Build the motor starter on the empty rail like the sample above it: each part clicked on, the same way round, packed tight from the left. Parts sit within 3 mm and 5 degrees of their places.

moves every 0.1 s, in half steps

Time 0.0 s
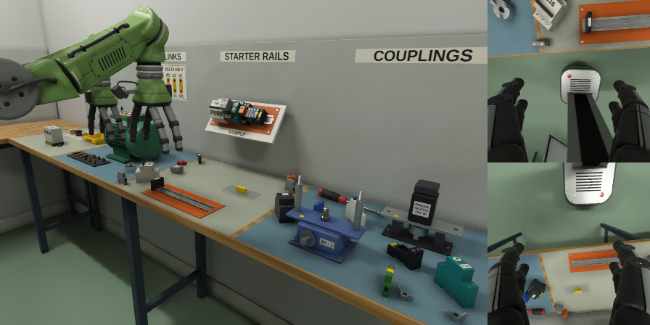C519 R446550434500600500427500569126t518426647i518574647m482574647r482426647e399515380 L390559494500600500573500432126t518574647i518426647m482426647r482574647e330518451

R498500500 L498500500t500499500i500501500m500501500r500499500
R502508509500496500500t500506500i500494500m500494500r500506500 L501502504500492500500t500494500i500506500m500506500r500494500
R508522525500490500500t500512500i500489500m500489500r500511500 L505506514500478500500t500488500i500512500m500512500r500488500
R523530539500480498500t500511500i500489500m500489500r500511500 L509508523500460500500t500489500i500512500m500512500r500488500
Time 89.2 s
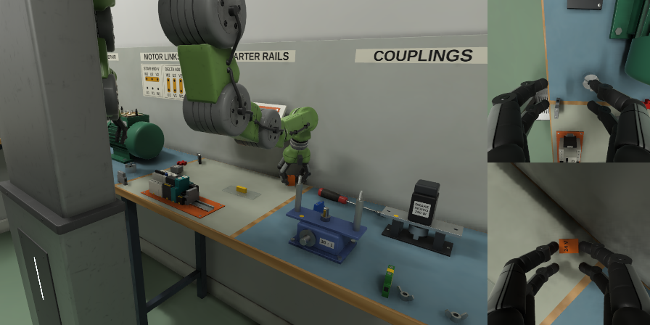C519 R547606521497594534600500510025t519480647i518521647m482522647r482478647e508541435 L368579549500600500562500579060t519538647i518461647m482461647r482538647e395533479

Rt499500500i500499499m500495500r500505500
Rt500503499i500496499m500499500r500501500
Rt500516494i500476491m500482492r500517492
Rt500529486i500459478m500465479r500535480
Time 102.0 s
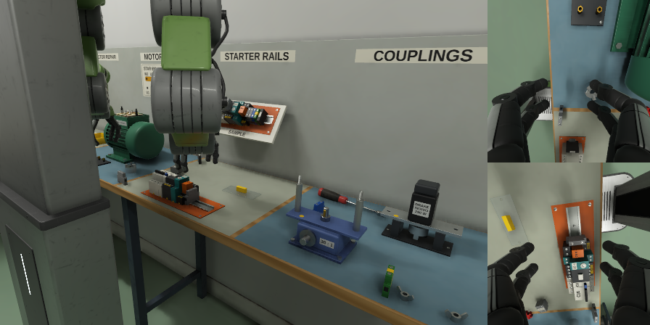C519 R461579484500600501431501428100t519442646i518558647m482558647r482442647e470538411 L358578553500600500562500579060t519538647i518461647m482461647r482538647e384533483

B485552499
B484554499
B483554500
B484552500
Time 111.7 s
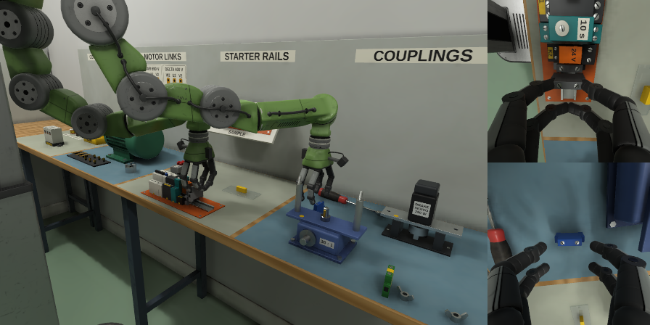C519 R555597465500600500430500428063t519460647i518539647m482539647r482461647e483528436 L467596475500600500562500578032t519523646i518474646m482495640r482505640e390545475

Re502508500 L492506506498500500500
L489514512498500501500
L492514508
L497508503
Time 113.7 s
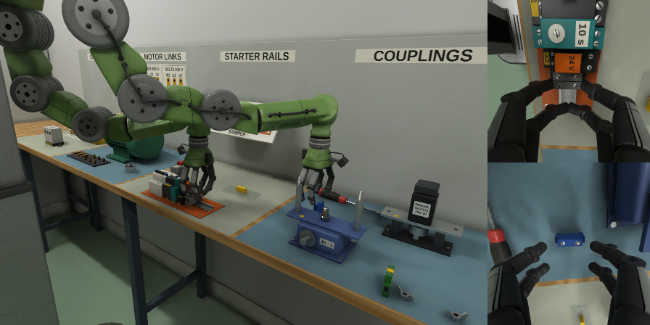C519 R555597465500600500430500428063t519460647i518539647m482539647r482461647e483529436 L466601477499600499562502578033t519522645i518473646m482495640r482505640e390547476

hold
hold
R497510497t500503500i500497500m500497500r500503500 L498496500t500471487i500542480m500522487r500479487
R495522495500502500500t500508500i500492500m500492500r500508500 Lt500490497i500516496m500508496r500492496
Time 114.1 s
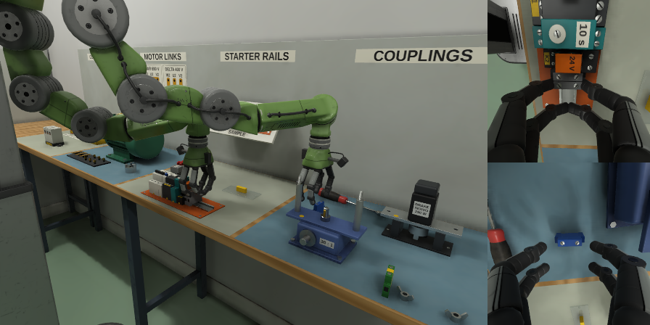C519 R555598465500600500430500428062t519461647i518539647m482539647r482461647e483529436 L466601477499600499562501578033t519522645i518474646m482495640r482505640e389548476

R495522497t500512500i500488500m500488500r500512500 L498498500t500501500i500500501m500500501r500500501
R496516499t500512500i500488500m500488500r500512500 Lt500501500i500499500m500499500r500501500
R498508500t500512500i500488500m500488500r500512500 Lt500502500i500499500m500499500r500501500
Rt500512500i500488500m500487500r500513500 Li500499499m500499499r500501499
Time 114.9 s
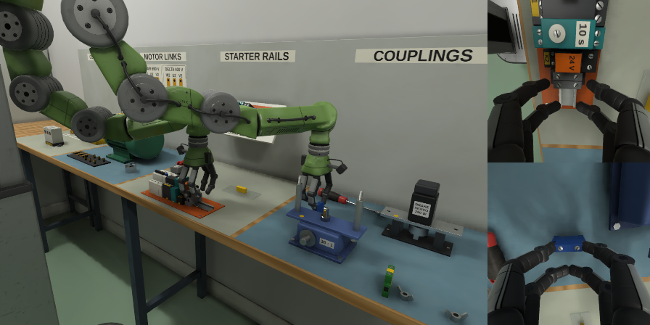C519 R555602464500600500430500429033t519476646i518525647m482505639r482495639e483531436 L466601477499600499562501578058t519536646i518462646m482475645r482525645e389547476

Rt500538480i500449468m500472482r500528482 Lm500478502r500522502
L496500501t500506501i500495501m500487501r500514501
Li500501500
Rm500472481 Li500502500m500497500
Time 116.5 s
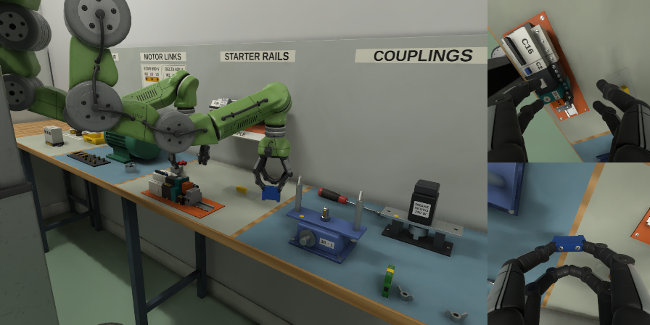C519 R522590468501600500406501535033t519477646i518525646m482505640r482495640e455542430 L454583501503600499592498539080t519548647i518452646m482452647r482547647e380540483

R439494505500576502500 L480498590505554495500
R439496505500576502500 L480498588505554495500
R439498505500576502500 L478500587507556496500
R439500505500574502500 L478498587507556496500
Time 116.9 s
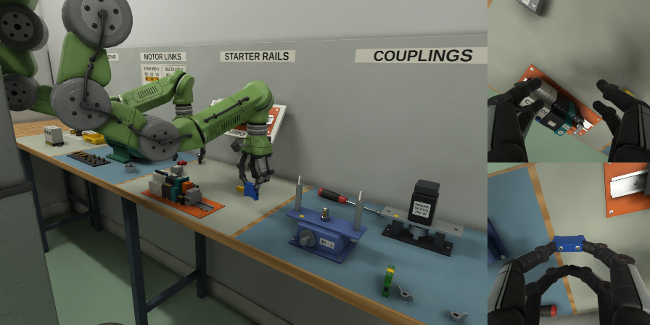C519 R509589469500600500440500580033t519477646i518525646m482505640r482495640e447546427 L450583521506600501600494499080t519548647i518452646m482452647r482547647e379538488

R439502505500574502500 L478498587507556496500
R437504505500574500500e467516484 L481498586507556496500
R437506505500574500500e464506481 L481498586507556496500e502496517
R435508506500574502500e464504479 L479500585507556498500e505484536
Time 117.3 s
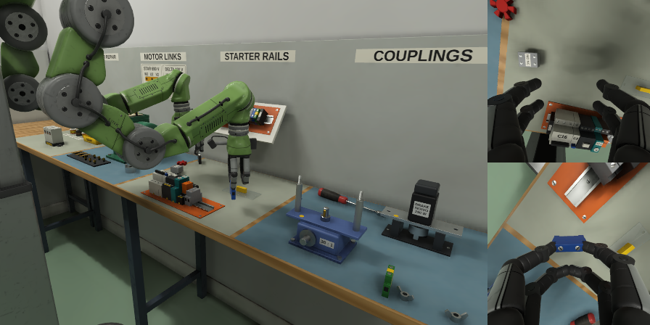C519 R495590470501600500492500600033t519477646i518525646m482505640r482495640e438550423 L446583540510599502590492457080t519548647i518452647m482452647r482547647e379536495

R431506505500572502500e467504477 L480500588509554498500e505488522
R428508507500570500500e465510475 L480498590509554496500e506484543
R426512506500566500500e467512473 L482502590509552496500e509484548
R424514506501560502500e472512472 L485506593509550496500e510480552
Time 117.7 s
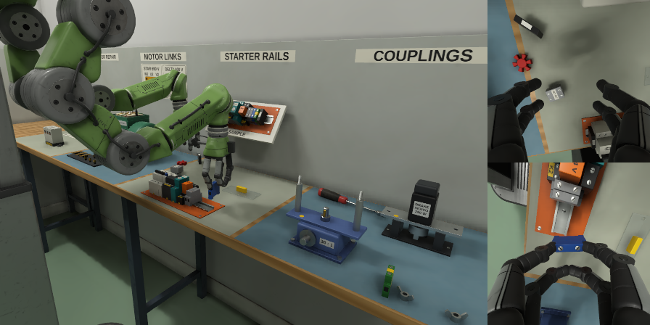C519 R482591472501600499538500593033t519477646i518525646m482505640r482495640e431552417 L443583558512599502569493428080t519548647i518452647m482452647r482547647e380532505

R435520506501544502500 L488514590509546498500
R451524506500524500500 L494520583509542498500
R472518505 L500522568509534498500
R489508501 L502520548507522498500
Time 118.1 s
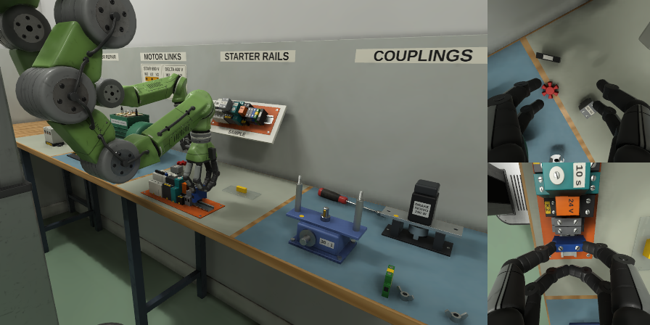C519 R469596474501600499562500579033t519477646i518525646m482505640r482495640e427555413 L441588579515599503539497408080t519548647i518452647m482452647r482548647e383528516

R497502497501500502500 L504522540505518497500
L505528545504520499500
R499498498 L508534543504516499500
R500498500 L508538535504510499500
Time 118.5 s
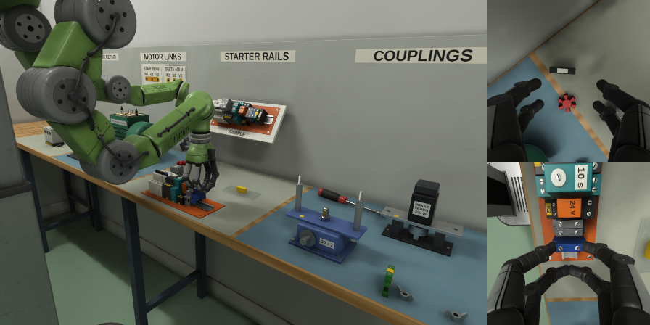C519 R469597473500600500562500579033t519477646i518525646m482505640r482495640e427555412 L443594588516599503526499403080t519548647i518452647m482452647r482548647e387526524

L505528522
L502510507502502499500
hold
hold
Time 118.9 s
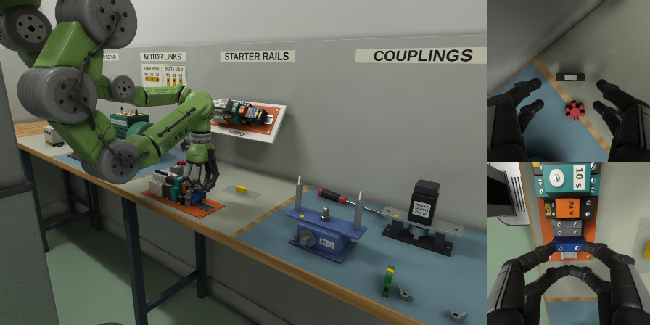C519 R469597474500600500562500579033t519477646i518525646m482505640r482495640e427555412 L443598592517599504523500403080t519548647i518452647m482452647r482548647e388525527

hold
hold
L500498498
L502498499
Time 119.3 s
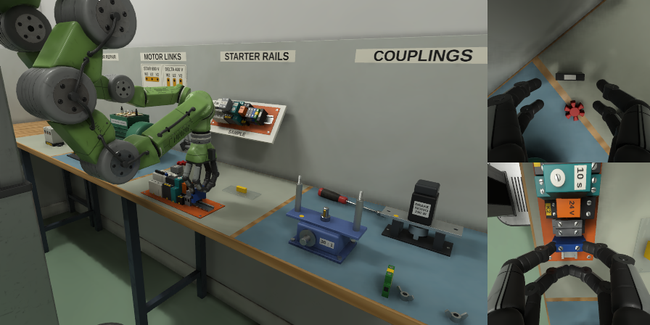C519 R469597474500600500562500579033t519477646i518525646m482505640r482495640e427555412 L444598591517599504523500403080t519548647i518452647m482452647r482548647e388525527

hold
hold
hold
R493504502499500498500
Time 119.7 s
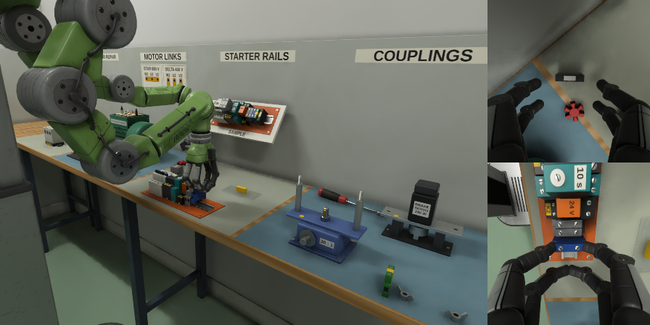C519 R469597474500600500562500579033t519477646i518525646m482505640r482495640e427555412 L444598591517599504523500403080t519548647i518452647m482452647r482548647e388525527

R489508503499500496500 L499498498
R493510502
R498510501500500498500
R498508500
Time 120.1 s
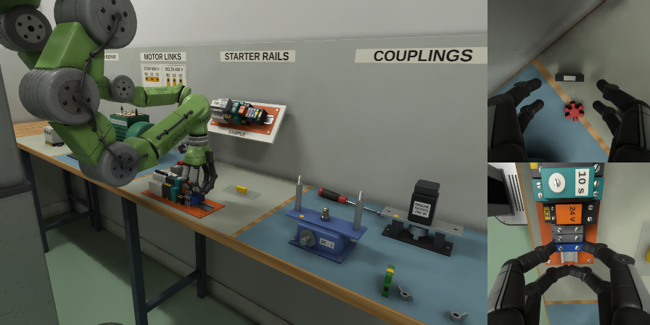C519 R468599474502600499562499579033t519477646i518525646m482505640r482495640e426556412 L444598591517599504523500403080t519548647i518452647m482452647r482548647e388525527

R499508498
R499510498
R500512498
R499516498
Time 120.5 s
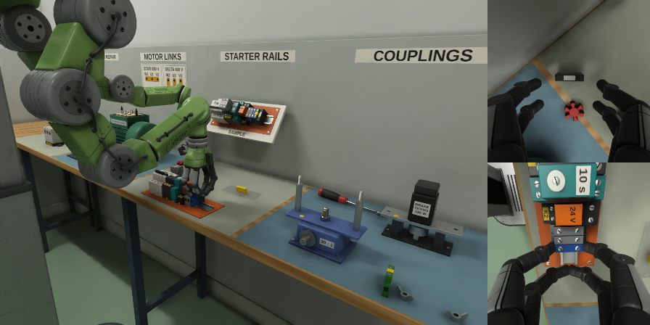C519 R468600474502600500562499579033t519477646i518525646m482505640r482495640e426557412 L444598591517598504523500403080t519548647i518452647m482452647r482548647e388525527

R499522498
R500528498
R501532496
R499530496
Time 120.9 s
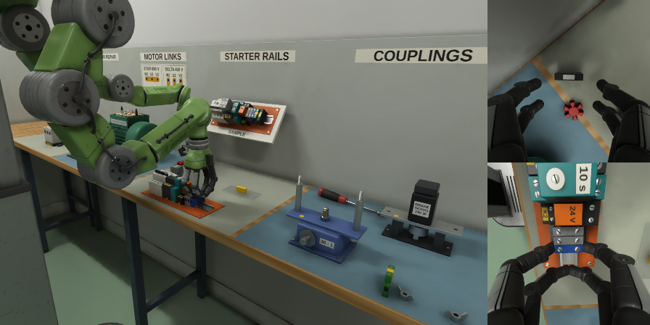C519 R468601475502600501562498579033t519476645i518525645m482505640r482495640e426558412 L444597591517598504523500403080t519548647i518452647m482452647r482548647e388525527

hold
R499520498
R499508498
R499498498
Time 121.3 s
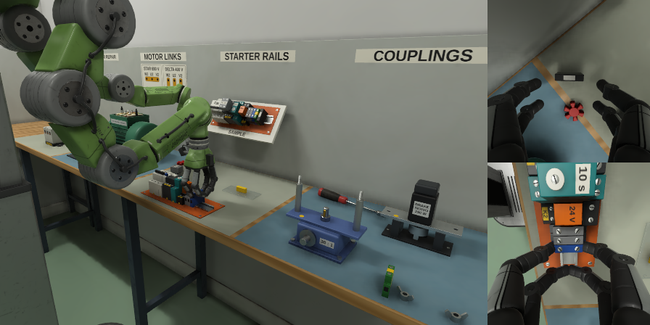C519 R468601475501600500562499579033t519476646i518525646m482505640r482495640e426558412 L444598591517599504523500403080t519548647i518452647m482452647r482548647e388525527

R497490497
R497490497
hold
hold
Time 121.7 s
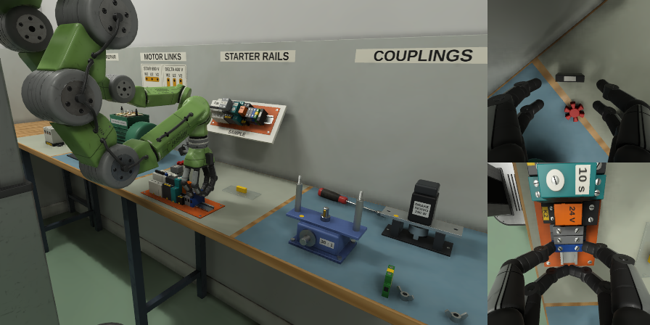C519 R468600474502600499562499579033t519476646i518525646m482505640r482495640e426557412 L444598592517599504523500403080t519548647i518452647m482452647r482548647e388525527

R499494498t500521493i500471489m500485492r500515492
R499496498t500499500i500499500m500499500r500501500
R499498498t500499500i500500499m500501500r500499500
Rt500498500i500501500m500501500r500499500
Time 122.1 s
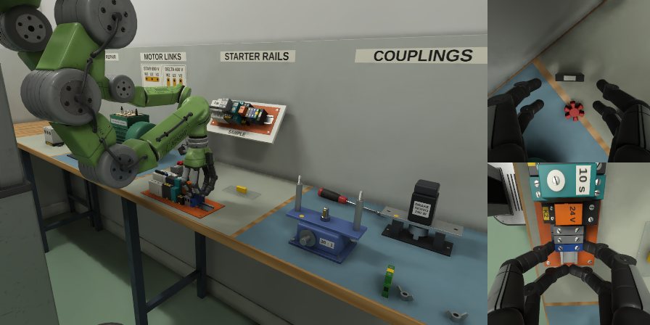C519 R468600474503600499562499579038t519474646i518528647m482507641r482493641e426557411 L444598591517599504523500403080t519548647i518452647m482452647r482548647e388525527

R499500498t500498499i500500499m500501499r500499499
Rt500498500i500501500m500502500r500498500
Rt500492500i500507500m500516503r500484503
Rt500487501i500514500m500526505r500474505
Rt500485501i500515500m500528505r500472505
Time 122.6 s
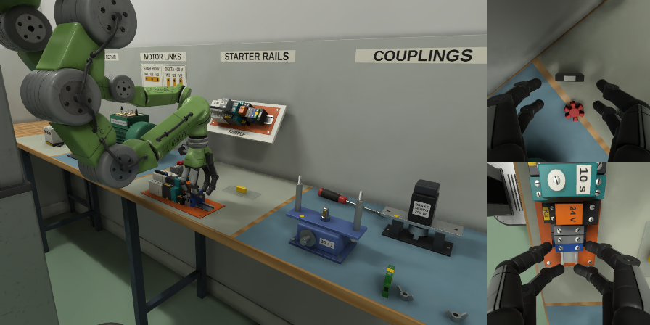C519 R468600474502600499562499579052t519466646i518534647m482520644r482480644e426557412 L444598591517599504523500403080t519548647i518452647m482452647r482548647e388525527

Rt500491500i500508500m500521503r500479503
R499500498t499498500
Rm500506500
Rr500497500
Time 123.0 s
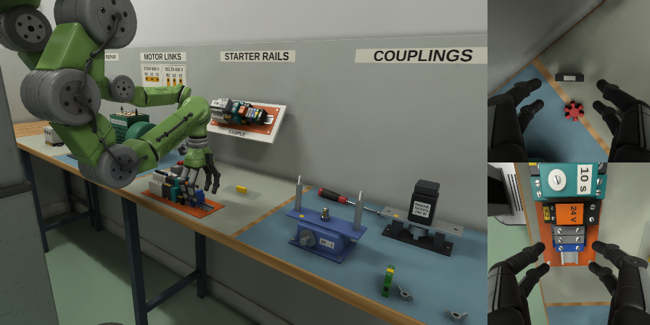C519 R468600474502600499562499579068t518458647i518542647m482540646r482460647e426557411 L444598591517599504523500403080t519548647i518452647m482452647r482548647e388525527

R500500498
hold
hold
R501480496
R505462495
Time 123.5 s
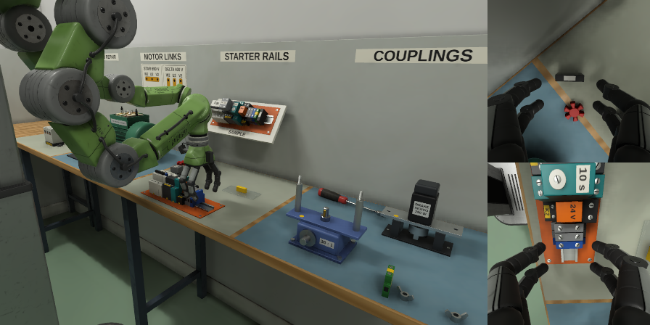C519 R468598474502600499562499579068t518459647i518542647m482541646r482459647e426557412 L444598591517599504523500403080t519548647i518452647m482452647r482548647e388525527

R511466497
R520480503
R539494510499500498500
R558500516
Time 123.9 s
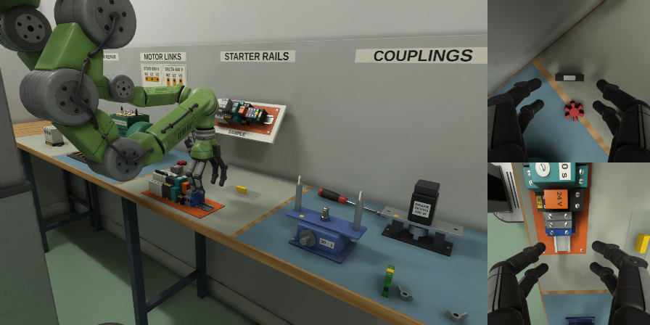C519 R475594475503600499562499579068t518459647i518542647m482541646r482459647e429555415 L444598591517598504523500403080t519548647i518452647m482452647r482548647e388525527

R554504516499500498500
R545504509
R553498503499500498500
R569490497499498496500
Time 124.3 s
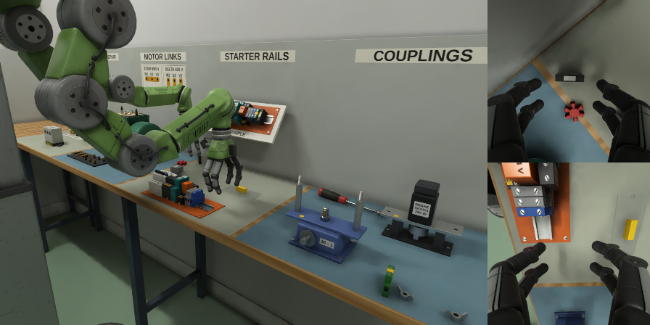C519 R487595477504600498561500579068t518459647i518542647m482541646r482459647e435554422 L444598591517599504523500403080t519548647i518452647m482452647r482548647e388525527

R586474478497498495500
R597458460497498495500 L499498498
R593444443498498493500
R583438430496498493500
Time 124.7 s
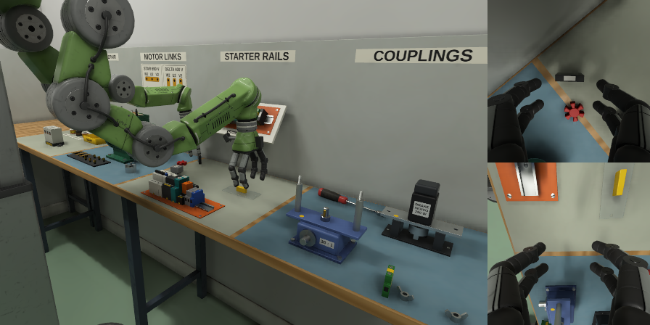C519 R508585468507600496560499580068t518459647i518542647m482541646r482459647e444549426 L444598591517599504523500403080t519548647i518452647m482452647r482548647e388525527

R576434426496498493500
R570434425494498492500
R559440430494498492500
R544450439496498493500
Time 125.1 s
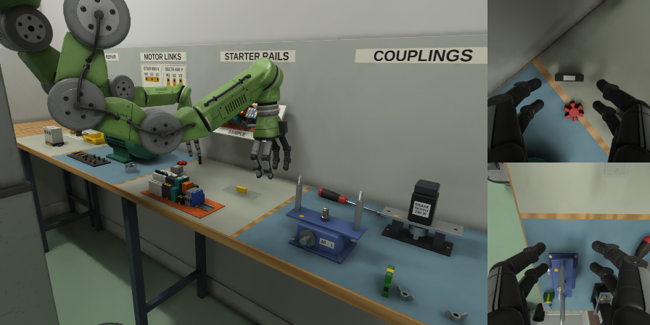C519 R522572452512599493559499581068t518459647i518542647m482541646r482459647e450541425 L444598591517599504523500403080t519548647i518452647m482452647r482548647e388525527

R530462454
R521472464497500497500
R528470455497500495500
R539466442497498495500
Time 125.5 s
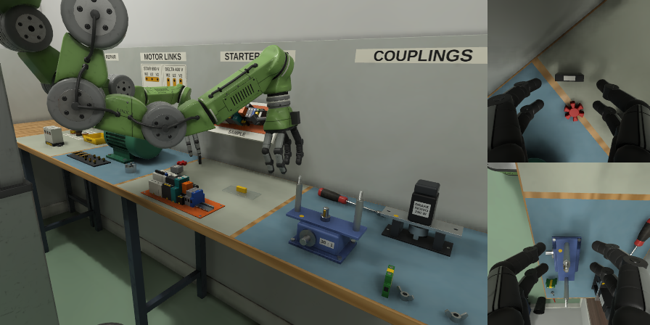C519 R528566444515599491558498581068t518459647i518542647m482541646r482459647e454537424 L444598591517599504523500403080t519548647i518452647m482452647r482548647e388525527

R547472437495498495500
R549480442495498495500
R542490457
R531496467497500495500
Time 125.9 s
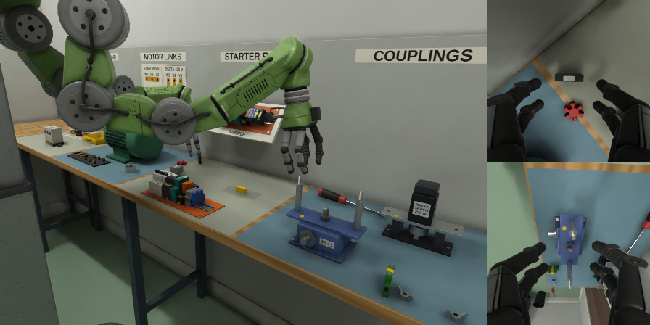C519 R539562431517598489557499582068t518459647i518542647m482541646r482459647e460534422 L444598591517599504523500403080t519548647i518452647m482452647r482548647e388525527

R532502454497500495500
R535504435497498495500
R530510421497498495500
R521514417495498495500
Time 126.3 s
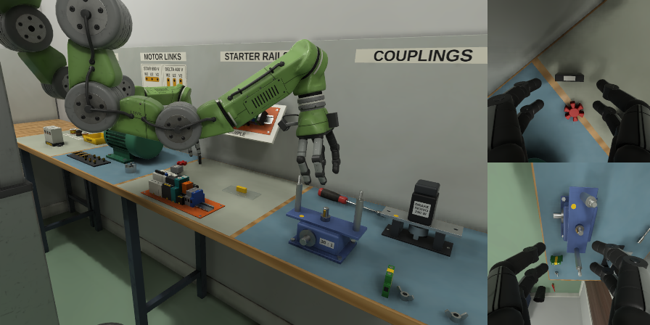C519 R547564417520597487556499583068t518459647i518542647m482541646r482459647e465536418 L444598591517599504523500403080t519548647i518452647m482452647r482548647e388525527

R511512433
R504510451497500495500
R507514446497500495500
R511522431497498495500
